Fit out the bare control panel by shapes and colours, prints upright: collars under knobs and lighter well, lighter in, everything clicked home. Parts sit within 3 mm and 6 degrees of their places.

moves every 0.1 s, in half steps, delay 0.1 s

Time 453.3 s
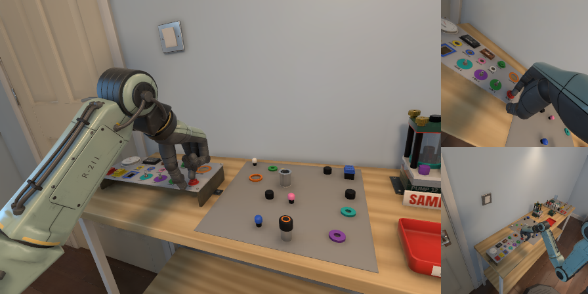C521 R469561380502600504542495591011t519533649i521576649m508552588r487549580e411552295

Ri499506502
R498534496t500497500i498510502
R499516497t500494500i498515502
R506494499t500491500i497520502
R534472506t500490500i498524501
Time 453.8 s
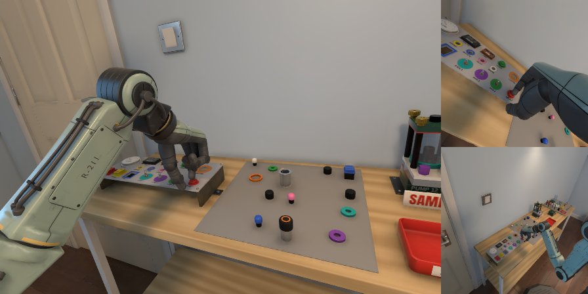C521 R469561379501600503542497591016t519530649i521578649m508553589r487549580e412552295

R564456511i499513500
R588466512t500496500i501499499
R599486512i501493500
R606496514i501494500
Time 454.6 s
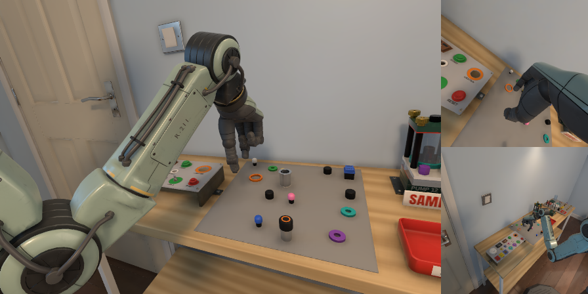C521 R505554383499600500542501591033t519520649i520593650m508553589r487549580e439546313

R606500514
R604500515501498498500
R604500515
R604500512
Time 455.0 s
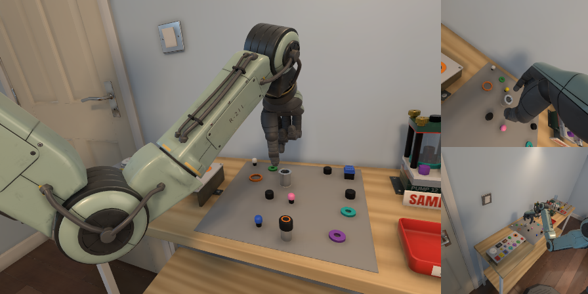C521 R528554386499600500541501591033t519520649i520592650m508553589r487549580e455538319

R603500514
R601500513
R596502514
R585510512
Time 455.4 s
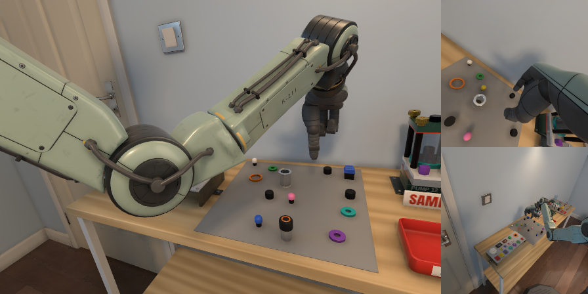C521 R551554389498600500540501591033t519520649i520592650m508553589r487549580e471525323

R574520510
R563530510500500496500
R548542507
R530550505
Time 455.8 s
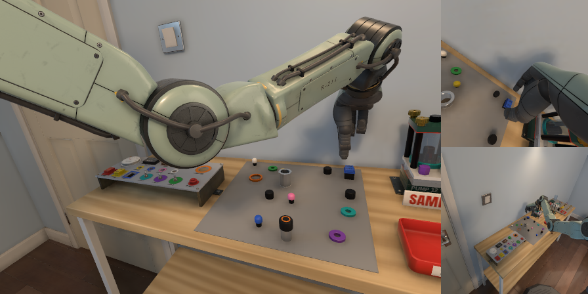C521 R568558391499600500540501591033t519520649i520592650m508553589r487549580e483513326

R514544504
R503532502
R499516502
hold
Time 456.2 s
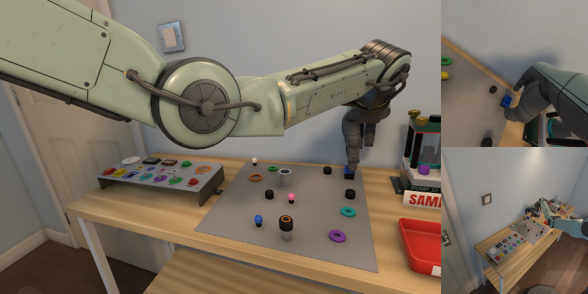C521 R572567391500600500540500591033t519520649i520592650m508553589r487549580e486509327

hold
hold
hold
R499512502t500502500i500497500
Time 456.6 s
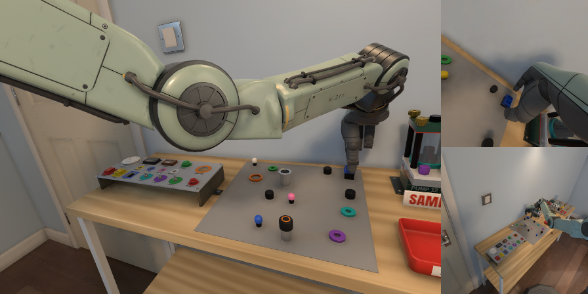C521 R572567391500600500541500591033t519520649i520592650m508553589r487549580e486509327

R499522502t500505500i500495500
R499526502i500495500
R502522501t500504500i500495500
R500512500t500504500i500494500
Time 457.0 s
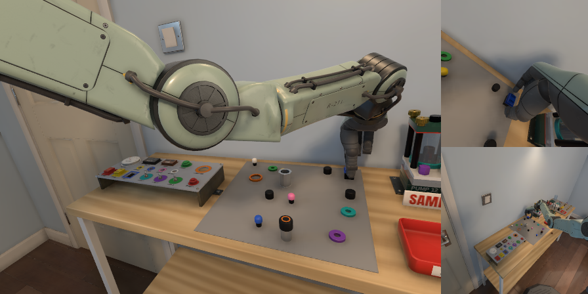C521 R572572392500600500541500591026t519525649i520587650m508553589r487549580e486509327

Rt500504500i500494500
Rt500504500i500494500
R500500500t500504500i501494500
Rt500504500i501494500
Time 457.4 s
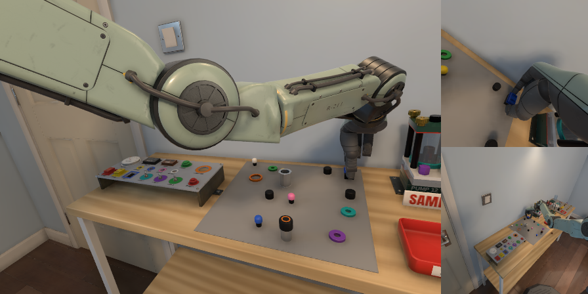C521 R572573392500600500541500591018t519529649i520580650m508553589r487549580e486509327

Rt500501500i500497500
Rt501505499i501494498m500500499r500500499
Rt501511497i502489496m500500496r500500496
Rt501516496i502485495
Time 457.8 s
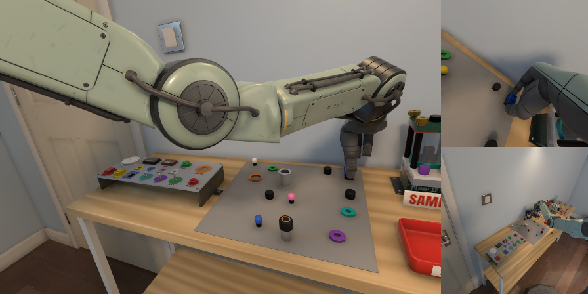C521 R572573392500600500541500591016t520530649i521577650m508553589r487549579e486509327

Ri502486496m500500496r500500496
Rm500500496r500500497
Rm500500496r500500497
R500496500m500500496r500501497
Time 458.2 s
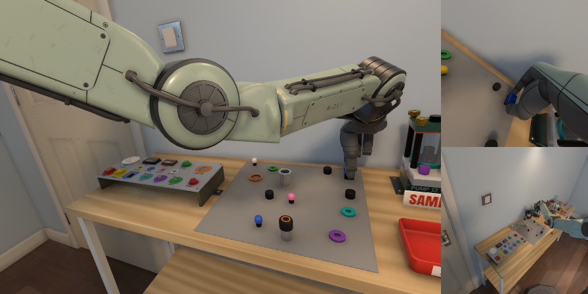C521 R572573392500600500541500591014t519531648i521577650m508553583r487549574e486509327

R500478500
R497456501m500500496r500501497
R487434501
R475424503t502515496m500501497r500501497
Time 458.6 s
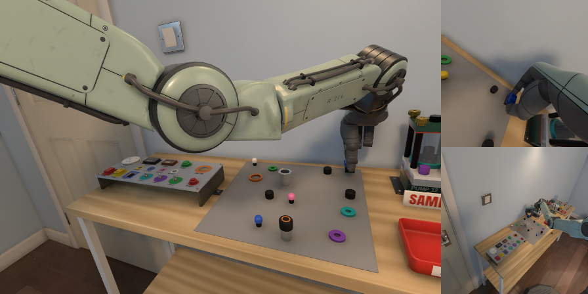C521 R571566392500600500541500591014t519531648i521577650m508553578r486550570e485510327

R455434504
R436454506
R421472508
R407482511
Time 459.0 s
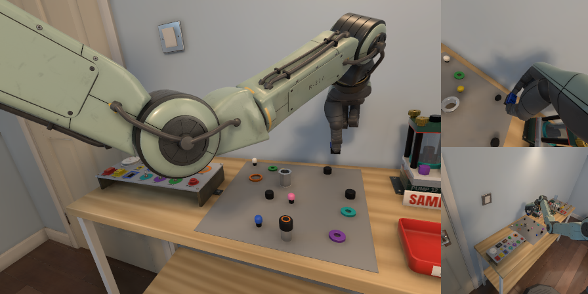C521 R560553393501600500541499591015t519531648i521577650m508554576r486551568e479517326

R395492511
R393498511
R393502511
R391504510
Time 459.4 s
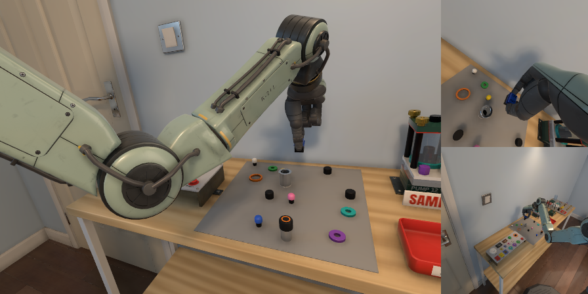C521 R538551395501600500541499591015t519531648i521577650m508554576r486551568e465529325

R390502512
R390502512
R390502512
R391502510
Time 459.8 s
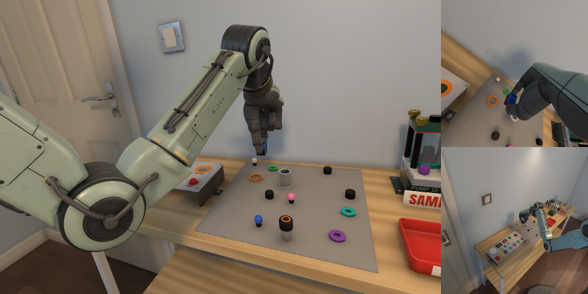C521 R514552398501600500541499591015t519531648i521577650m508554576r486551568e450539323

R393500511499502502500
R393502511
R393502511
R393500511
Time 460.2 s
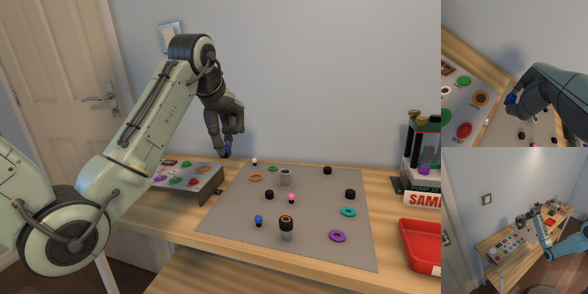C521 R490552400501600500542500591015t519531648i521577650m508554576r486551568e436545320

R393500511
R394500510
R394500510
R394500510501500503500
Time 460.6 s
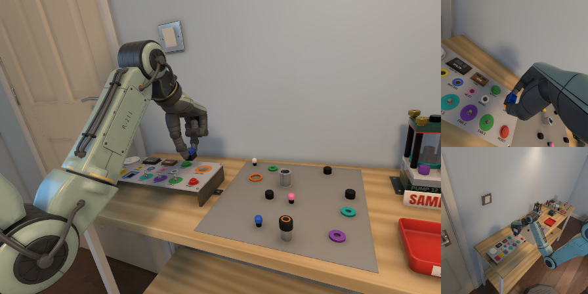C521 R467552403501600500542500591015t519531648i521577650m508554576r486551568e425548316

R394500512
R395502511
R395502511
R396502509
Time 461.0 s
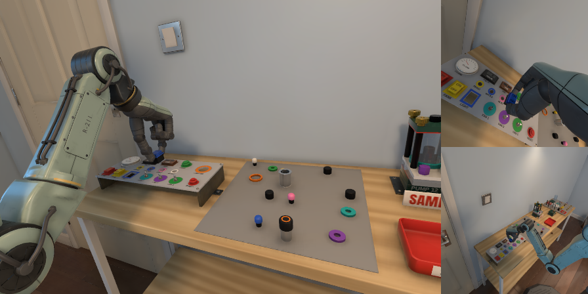C521 R443552405501600500542500591015t519531648i521577650m508554576r486551568e416550313

R406506508
R426520507t503515497m500500499r500501499
R452532505
R477536502
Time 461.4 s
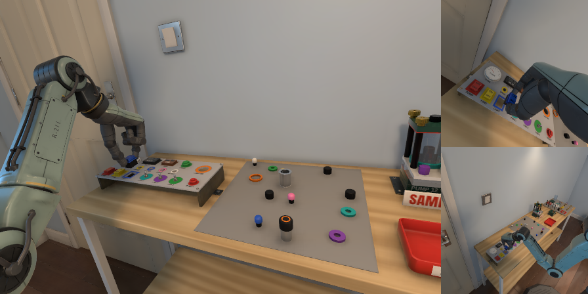C521 R424555407501600500542500591015t520531648i521577650m509554576r486551567e411550311

R494528501
R500514500
hold
R500500500
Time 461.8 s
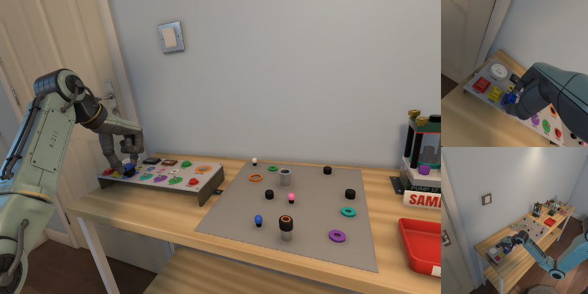C521 R423560407500600500542500591015t521531649i521577650m509554575r486552567e410551307

hold
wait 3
R502502504493500500500
R505504508487498501500
hold
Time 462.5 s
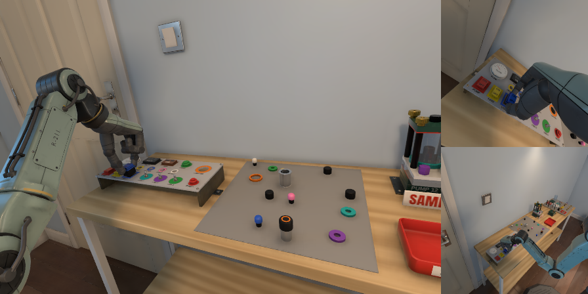C521 R423560408500600497542503591015t521531649i521577650m509554575r486552567e410551309

R502502501
R501502498
R498504499
R500506500t501515496
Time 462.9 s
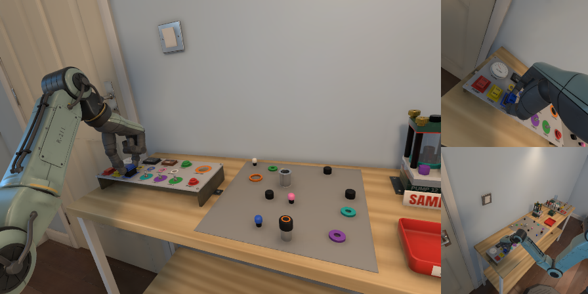C521 R423561408499600495541505591015t521531649i521577650m509554575r486552567e411550311

R500506500
R500504500
hold
hold
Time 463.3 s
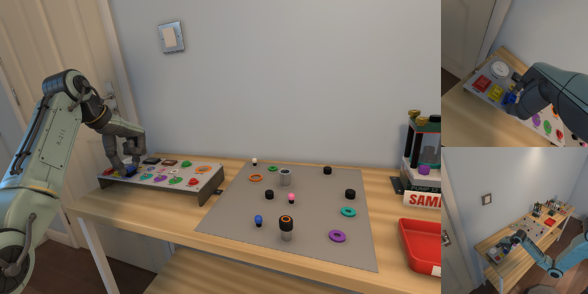C521 R423562408499600495541505591015t521532649i521577650m509554575r486552567e411551310

hold
hold
R500504500
R500508500
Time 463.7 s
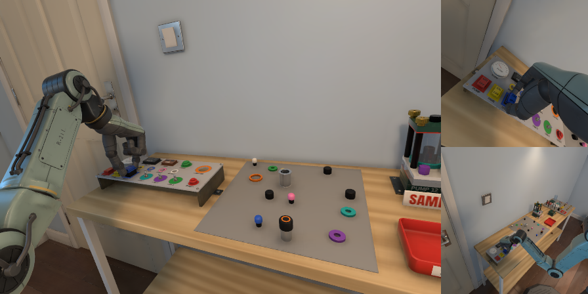C521 R423562408499600495541505591015t521531649i521577650m509554575r486552567e411551310

R500506500502500501500
hold
hold
Rt500511497i501490497
